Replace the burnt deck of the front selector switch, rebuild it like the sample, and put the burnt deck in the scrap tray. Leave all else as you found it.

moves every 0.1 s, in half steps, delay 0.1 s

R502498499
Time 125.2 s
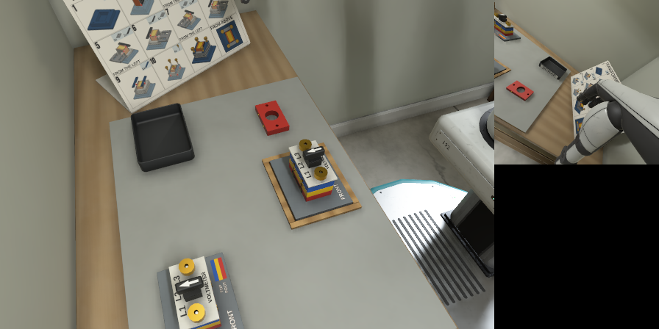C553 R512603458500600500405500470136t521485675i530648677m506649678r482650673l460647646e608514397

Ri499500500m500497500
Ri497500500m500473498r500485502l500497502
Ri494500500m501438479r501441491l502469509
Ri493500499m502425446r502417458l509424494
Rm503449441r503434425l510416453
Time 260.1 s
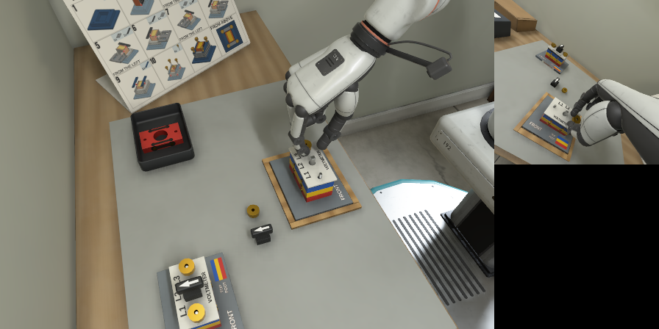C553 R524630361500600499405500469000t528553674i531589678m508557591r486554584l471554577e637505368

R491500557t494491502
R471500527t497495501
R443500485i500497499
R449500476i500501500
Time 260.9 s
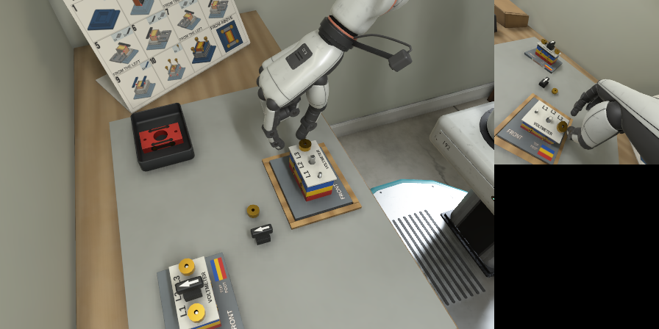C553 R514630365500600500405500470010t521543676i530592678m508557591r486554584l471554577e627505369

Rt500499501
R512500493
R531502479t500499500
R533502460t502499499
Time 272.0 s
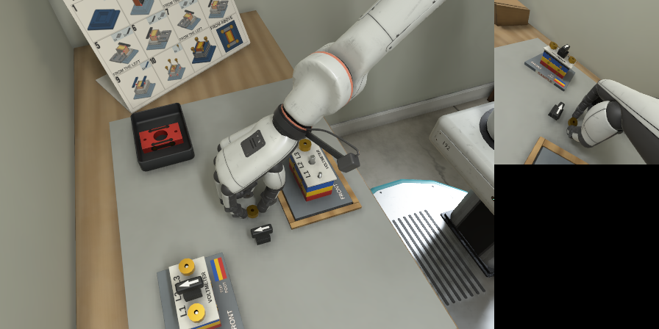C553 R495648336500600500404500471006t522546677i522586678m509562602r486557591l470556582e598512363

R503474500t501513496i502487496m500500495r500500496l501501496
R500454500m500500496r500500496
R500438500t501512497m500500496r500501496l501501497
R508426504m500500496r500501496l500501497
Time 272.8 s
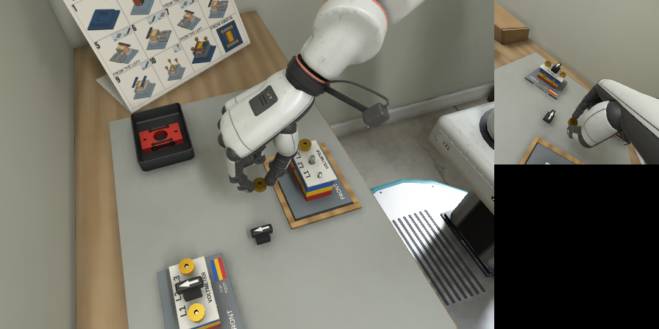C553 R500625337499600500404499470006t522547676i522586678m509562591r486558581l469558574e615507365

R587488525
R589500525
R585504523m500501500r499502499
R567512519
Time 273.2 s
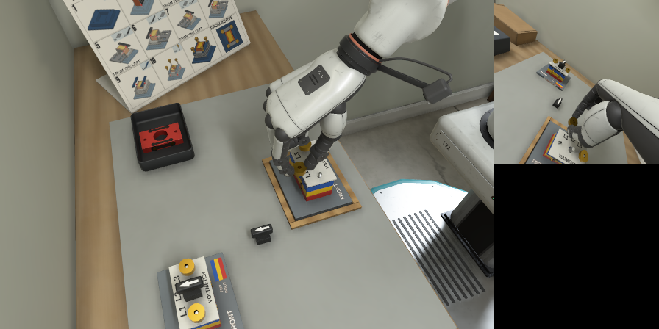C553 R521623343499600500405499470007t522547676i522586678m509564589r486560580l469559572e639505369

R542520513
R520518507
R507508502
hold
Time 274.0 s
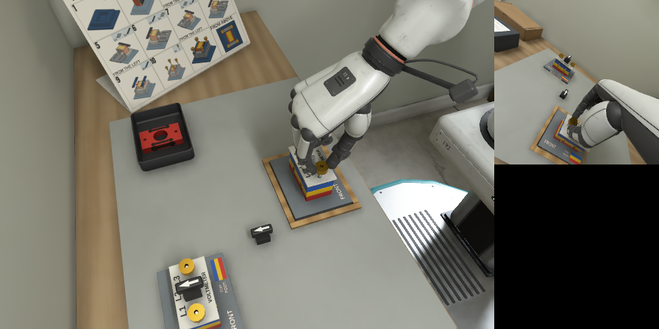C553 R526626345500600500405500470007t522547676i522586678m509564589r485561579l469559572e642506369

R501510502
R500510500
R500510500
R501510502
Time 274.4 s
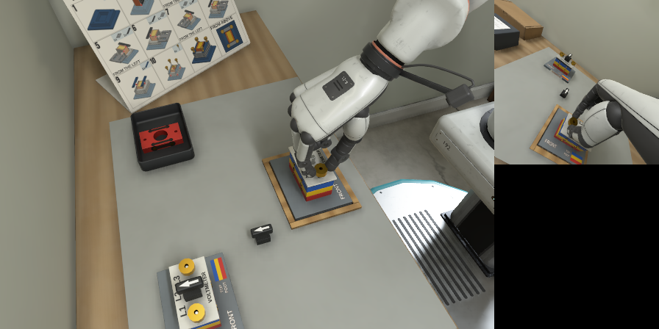C553 R526629345500600500405500470007t522547676i522586678m509564589r485561579l469559572e640506369

R501508502
hold
R500498500
hold
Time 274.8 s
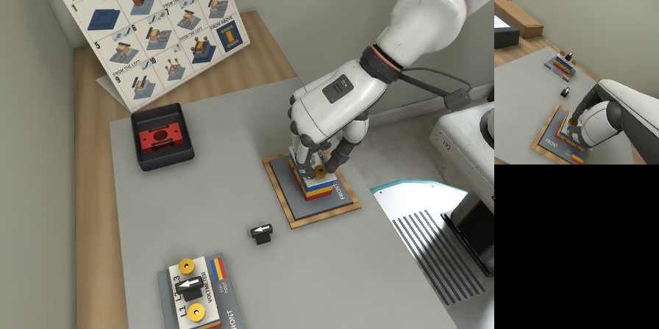C553 R526630345500600500405500470007t521546676i522586678m509564589r485561579l469559572e640506369

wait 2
Rt502513497
hold
Rt500498500i500502500m499497499r500498500l501499502
Rt499496500i499503500
Rt499496499r500498500
Rt500498499m499498500r500498500l501499501
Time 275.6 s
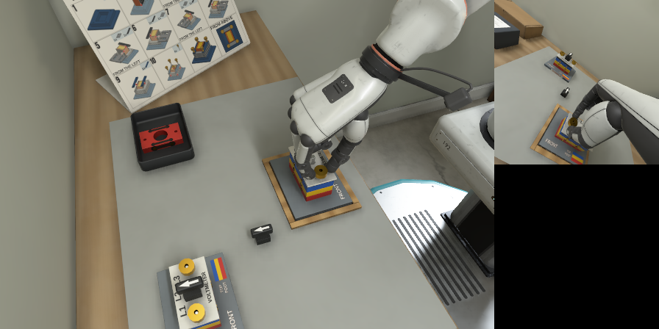C553 R526629345500600500405500470009t521544677i522587678m509562588r486560580l469558573e640506369

Rt500501500i501501500
Rm499499501r500498501l501499501
Rt500501501i501501500m500499501
R501500502i501501500m500499501r500498501l501499501
Ri501501500m500499501
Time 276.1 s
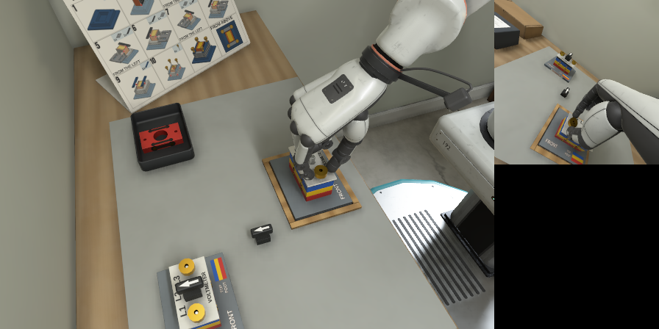C553 R526630345500600500405500470010t521543677i523590678m508559589r486556582l470556575e640506369

Ri502500500m500499501r500498501l501499501
Rm500499501l502499501
Rm500499501r500498501
Ri502500500l502499501
R498500501i504500500
R475500514i504500500l501499501
R455500527
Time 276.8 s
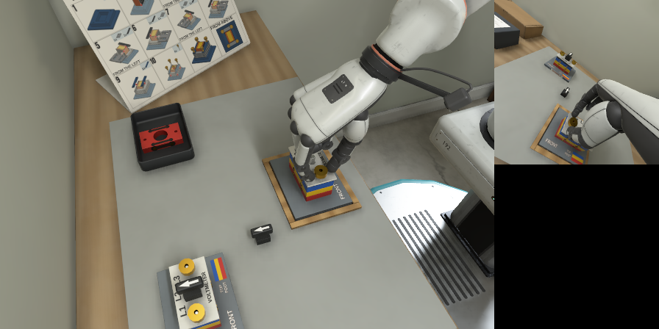C553 R526630345500600500405500470009t521543677i528590678m508557591r486553584l471554576e638505369

R479498509
R519498478t501507498
R525498453t503507498
R506500445t508508498
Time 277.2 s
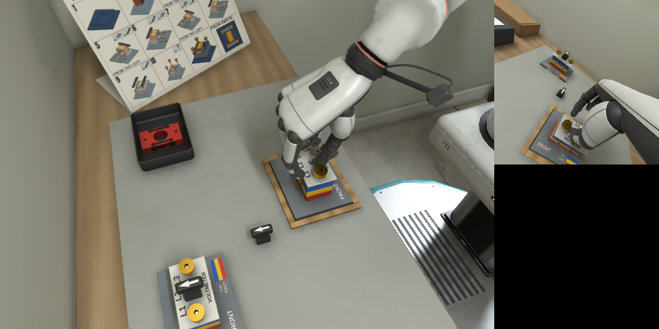C553 R524630345500600500405500470011t515541677i530590678m508557591r486553584l471554577e637505369

R521500474t511515497
R549498515t509523495
R533496540t505516496
R489498541t498497501
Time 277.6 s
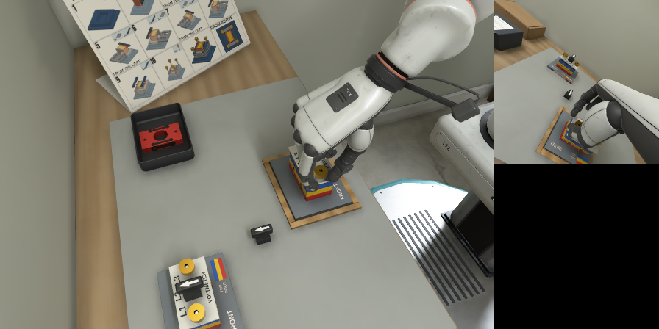C553 R531630343500600500405500470000t526556673i530590678m508557591r486553584l471554577e644506370

R481502547t495488503
R497502555t493481504i499492497
R477500525t495486503i498487496
R444502482t498496501i498485495
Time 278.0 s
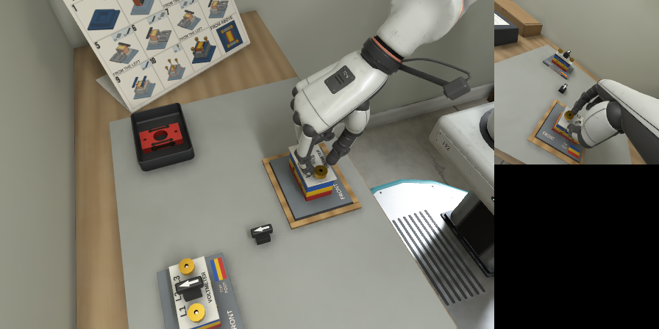C553 R528629352500600500405500470010t521542677i530589677m508557591r486553584l471554577e640506368

R465502461t500503500i500498500
R513502458t501505499i501506502
R524498452t501504499i501508503
R506498445t506506499
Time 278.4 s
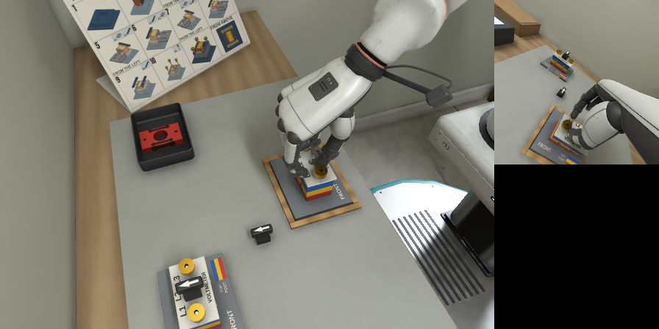C553 R523630346501600500405501470009t516541677i529584676m508557591r486553584l471554577e636505368

R522498476t509514498
R551496517t508522495
R535496539t505516495
R489500541t499498500
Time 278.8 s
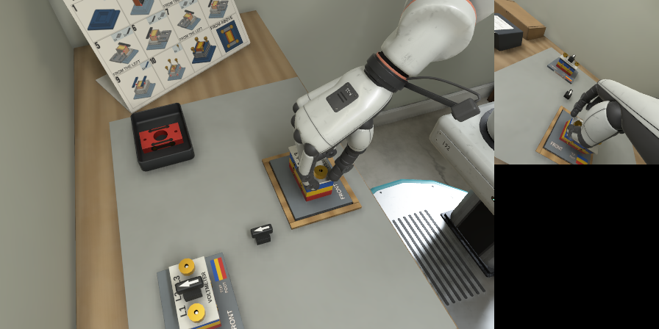C553 R531630343500600500405500470000t525554674i529589678m508557591r486553584l471554577e644506370

R479502549t496489503
R495502556t495487503i499494498
R477500525t497491502i499489497
R445500484t498497501i499486496
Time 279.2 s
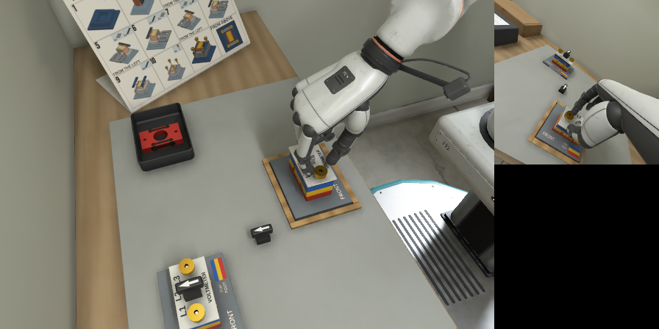C553 R528630352500600500405500470008t522544676i530591678m508557591r486553584l471554577e640506368

R467502463i500496499
R514502459t500501500i500504502
R522498450t501502499i501507502
R504498446t506504499
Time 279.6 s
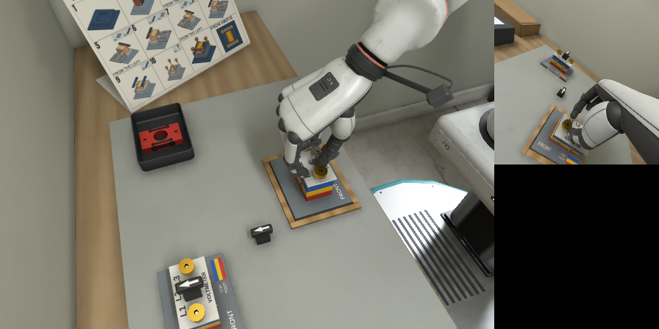C553 R524630345500600500405501470011t516540677i529586677m508557591r486553584l471554577e637505369

R522498476t509512498i500503500
R551498517t508521496
R533498537
R489500541t499499501
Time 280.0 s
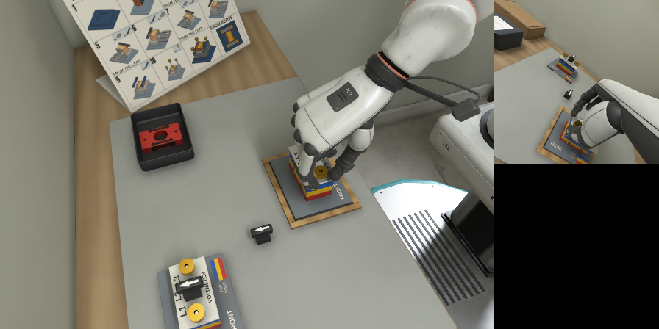C553 R529630342500600500405500470003t524549675i530590678m508557591r486553584l471554577e643506370

R479500549t496491502i500498500
R497500555t496490502i499493499
R477500525t497493501i499488498
R444502482t499497501i499487498
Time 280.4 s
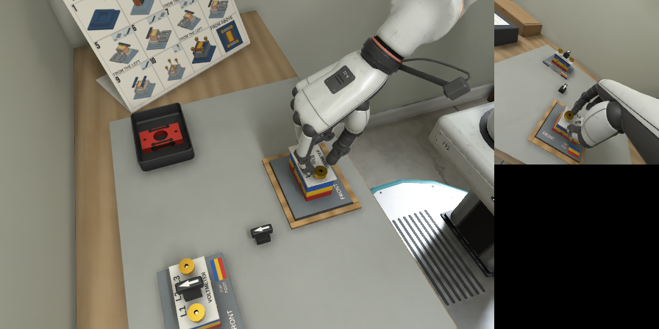C553 R528629352500600499405500470008t522545676i530591678m508557591r486553584l471554577e640506368

R465502461i500496499
R514502459i500504501
R524498452t501502499i501506501
R506498445t506504499i500505501
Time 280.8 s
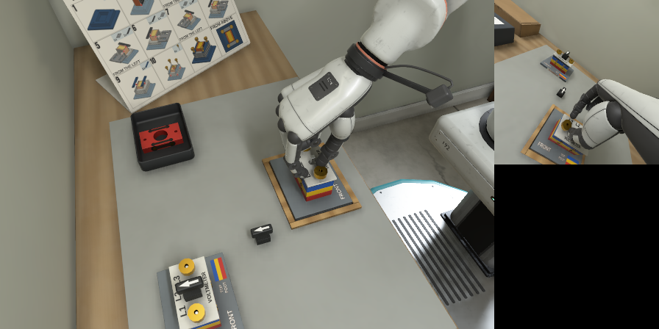C553 R524630345500600500405501470010t516540677i529586678m508557591r486553584l471554577e637505369

R522498476t509512497
R551496517t508520495
R535498539i500501500
R489500541t499498501
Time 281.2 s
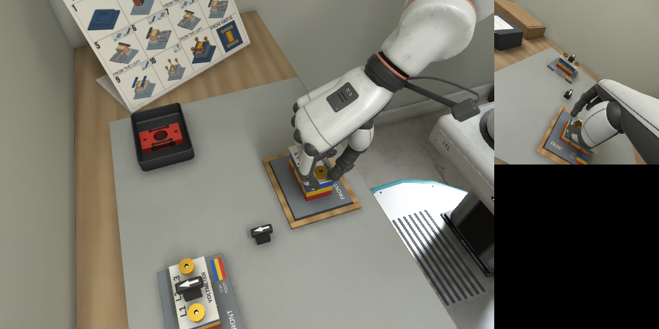C553 R529630342500600500405500470002t524549674i529589678m508557591r486553584l471554577e643506370

R479502549t496491503
R494502555t496491503i499493498
R477500525i499488497
R445500484t499498501i499485496
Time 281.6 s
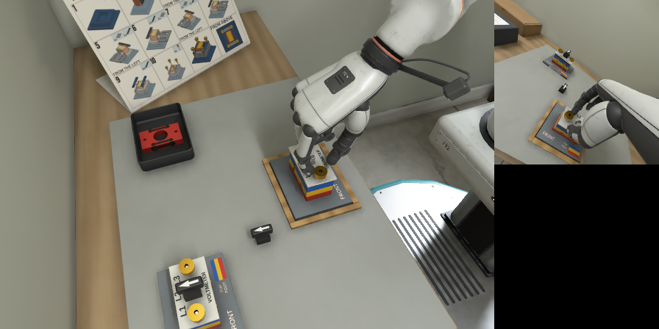C553 R528630351500600500405500470009t522546676i530594679m508557591r486553584l471554577e642506368

R467502463t499499500i500497499
R514502459i500505502
R522498450i500508502
R506496445t506502499i500505501
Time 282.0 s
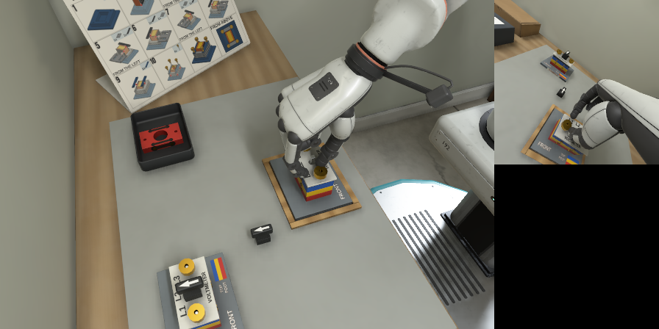C553 R524630345500600500405501470010t515540677i529586677m508557591r486553584l471554577e637505369

R522498476t510510498
R554498514t509519496
R551498524t504513498
R524498512t498500501
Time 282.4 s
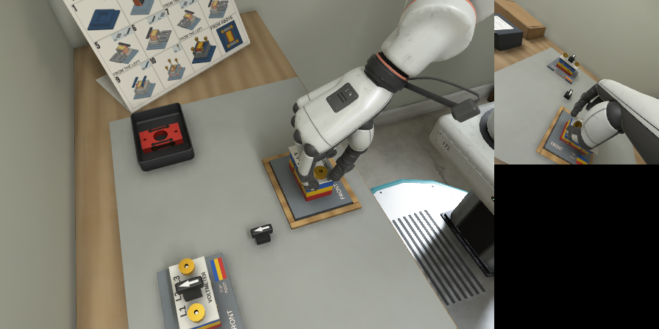C553 R531630342500600500405500470002t525550675i529589678m508557591r486553584l471554577e646506370

Rt496492502
Ri501500501
R498500501t498495501
hold
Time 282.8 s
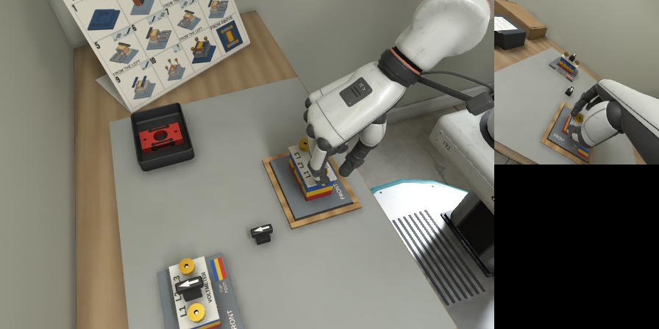C553 R532630343500600500405500470008t522545676i530590678m508557591r486553584l471554577e646506370

R492500509
R471500525500502500500i500500499
R469500541i499500499
R488498557i497498498
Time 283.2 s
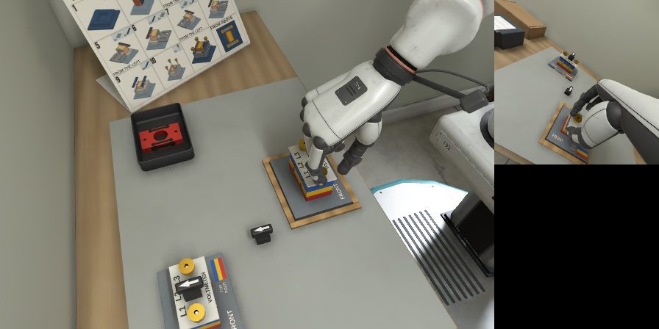C553 R530630344500600500405500470010t521543677i532591679m508557591r486553584l471554577e643506369

R491498544i496492497
R458498504i498487497
R448500472i500493499
R491504459i502502501
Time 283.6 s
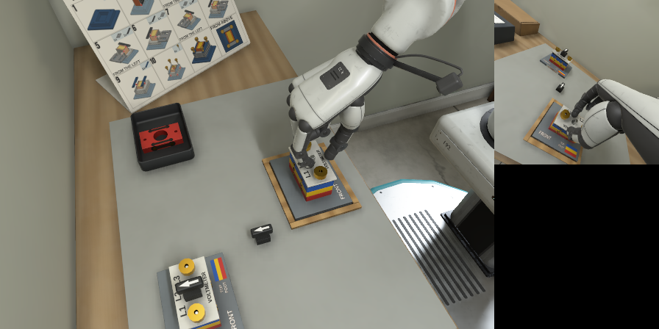C553 R522629350500600500404500471006t521543677i528584676m508557591r486553584l471554577e635505368

R522500456i502506502
R513496448t503502500
R510496457t508506499
R540496497t511518496
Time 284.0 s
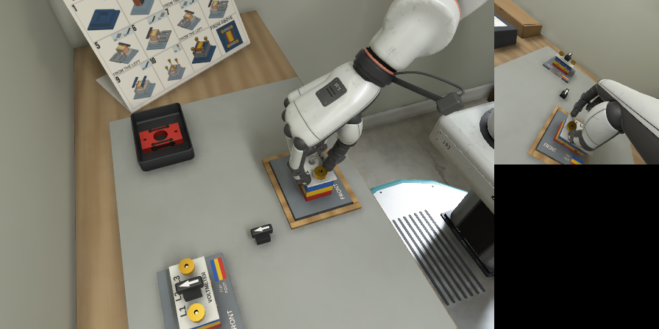C553 R524630341501600501404501471018t517534678i530589678m508557591r486553584l471554577e637505369

R549498531t509523493
R511500542t503509497
R480502543t497495502
R490502556t495489504i499495499
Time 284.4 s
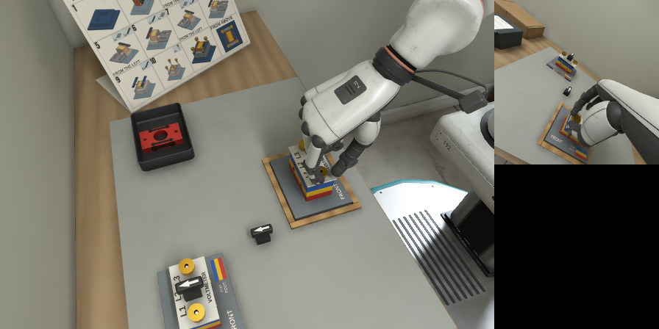C553 R529630346499600500404499471000t526555673i531593679m508557591r486553584l471554577e642506369

R491500544t494486504i498491498
R460498503t497493502i498487497
R450500470t499498500i499492498
R491504459t500502499i500502500
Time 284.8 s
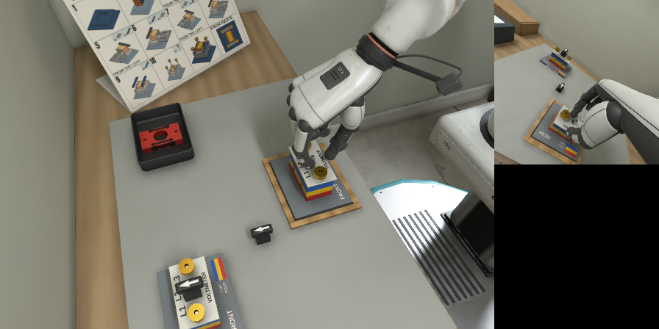C553 R524629351500600499404500471009t521541677i529585677m508557591r486553584l471554577e638505368

R522500456t500502499i501507501
R513496448t503503500i501506502
R510496457t509508499i501503501
R540496497t512519497
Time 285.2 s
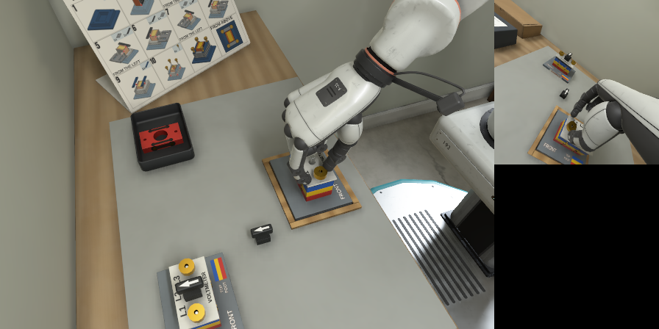C553 R524630341500600501404501471018t517534678i530589678m508557591r486553584l471554577e637505369

R549498531t508524494
R510500540t501507498
R481502545t496494502
R490502556t495488503i498496499
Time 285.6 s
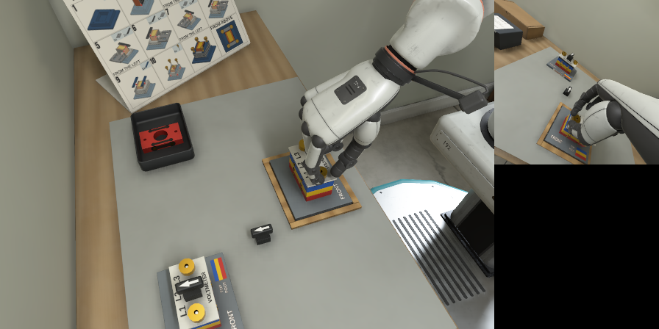C553 R529629345499600500404499471000t526555674i531593679m508557591r486553584l471554577e642506369

R491500542t496487503i498491498
R460500503t498494501i498487497
R449500473i500493498
R491504462t500501500i501502501
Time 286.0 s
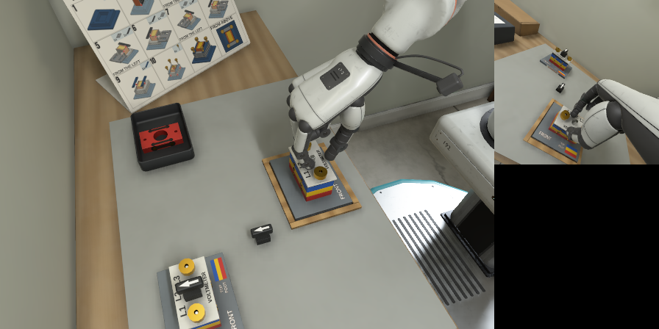C553 R522630350500600500404500471007t521542677i528583676m508557591r486553584l471554577e635505368

R522500456t500502500i501506502
R513496448i501506501
R512496456t508507499
R542498496t512519496
